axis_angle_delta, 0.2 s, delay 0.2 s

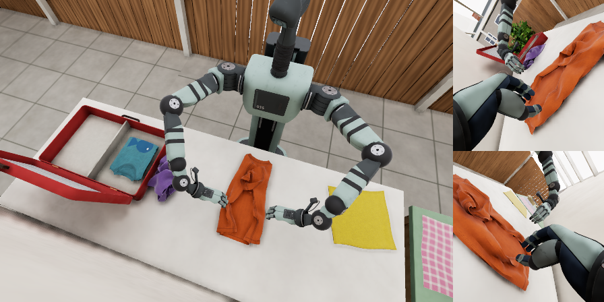R 547 -77 99, -2 35 -94, -4 94 35, 16, tips 13 25 105, 18 53 105, 3 54 105, -11 54 102. L 532 147 103, 1 -31 -95, -4 95 -31, 21, tips 13 -23 104, 17 -56 105, 4 -56 106, -10 -56 102. Base. Camera 826 46 1082, -46 -16 -87, -33 94 0

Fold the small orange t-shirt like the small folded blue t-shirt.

right position: 0.1 0.7 -0.3; rotation: -0.90 -0.16 0.41 2.4; gripper: 2.2; thumb: 0.0 -0.5 0.0; index: 0.0 0.5 0.0; middle: 0.0 0.5 0.0; ring: 0.0 0.5 0.0
left position: 0.4 -0.9 -0.4; rotation: 1.00 0.09 0.00 1.8; gripper: 2.7; thumb: 0.0 0.4 0.0; index: 0.0 -0.4 0.0; middle: 0.0 -0.4 0.0; ring: 0.0 -0.4 0.0
base: 0.0 0.0 0.0
